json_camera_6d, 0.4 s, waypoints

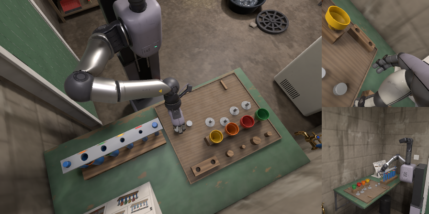R 78 71 744, 3 35 94, 28 90 -34, 63, tips 13 2 104, 20 77 105, 5 77 105, -8 34 56. Base. Camera 869, -3 -36 -93
{"arm": {"position": [0.078, 0.071, 0.744], "rotation": [0.959, -0.275, 0.074, 0.284, 0.895, -0.344], "gripper": 0.063, "thumb": [0.013, 0.002, 0.104], "index": [0.020, 0.077, 0.105], "middle": [0.005, 0.077, 0.105], "ring": [-0.008, 0.034, 0.056]}, "base": [0.000, 0.000, 0.000]}

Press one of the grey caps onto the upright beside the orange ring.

{"arm": {"position": [0.082, 0.098, 0.819], "rotation": [0.958, -0.279, 0.070, 0.286, 0.894, -0.346], "gripper": 0.063, "thumb": [0.013, 0.002, 0.104], "index": [0.020, 0.077, 0.105], "middle": [0.005, 0.077, 0.105], "ring": [-0.008, 0.034, 0.056]}, "base": [0.000, 0.000, 0.000]}
